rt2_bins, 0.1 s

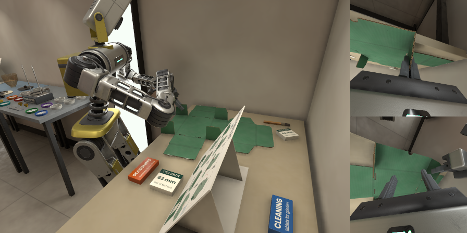R 318 116 117, 12 35 -93, -27 91 31, 64. L 363 269 51, 67 -20 -72, 28 96 0, 2. Base. Camera 420 -877 548, -8 90 -43, 100 7 -4

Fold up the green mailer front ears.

0 129 130 129 124 122 143 106 128 128 128 128 128 128 255 128 128 128
